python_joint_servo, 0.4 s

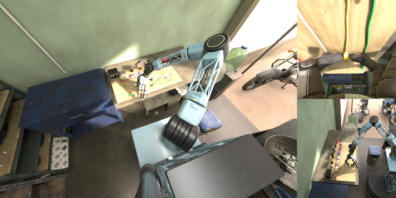R joints 53 69 62 117 124 -35 42, 634 70 23, 2 46 -89, -100 7 1, 20, tips 0 -23 156, 30 125 157, 0 21 159, -30 122 159. Torso joints 555. Camera 3 180 851, 49 -17 -86, -33 -94 0
arm.servo_j([0.925, 1.200, 1.083, 2.037, 2.161, -0.610, 0.736])
arm.gripper.move(0.020)
arm.move_thumb(0.000, -0.023, 0.156)
arm.move_index(0.030, 0.125, 0.157)
arm.move_middle(0.000, 0.021, 0.159)
arm.move_ring(-0.030, 0.122, 0.159)
torso.move(0.555)

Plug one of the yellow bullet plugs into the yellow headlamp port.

arm.servo_j([0.923, 1.208, 1.077, 2.033, 2.161, -0.614, 0.733])
arm.gripper.move(0.000)
arm.move_thumb(0.000, -0.007, 0.149)
arm.move_index(0.030, 0.113, 0.166)
arm.move_middle(0.000, -0.005, 0.145)
arm.move_ring(-0.030, 0.113, 0.166)
